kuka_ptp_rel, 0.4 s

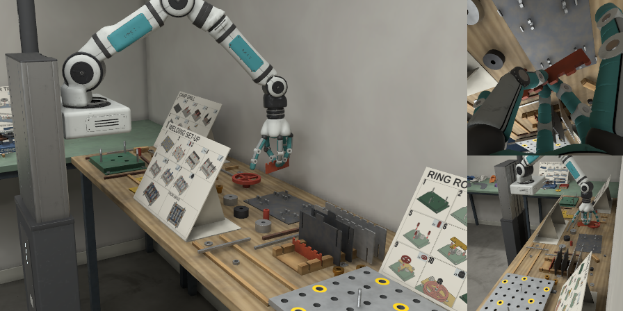R joints 23 47 89 -6 41 56, 612 -254 164, 2 -8 -100, 26 -96 9, 2, tips 0 -7 146, 89 -29 145, 6 7 147, -6 7 147, -90 -29 145. Torso joints 865. Base. Camera -372 -1609 654, 50 83 -27, 86 -51 1

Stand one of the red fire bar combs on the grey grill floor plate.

PTP_REL {A1 -5.61, A2 7.27, A3 -4.77, A4 -2.05, A5 -1.25, A6 17.33}
GRIP(0.0)
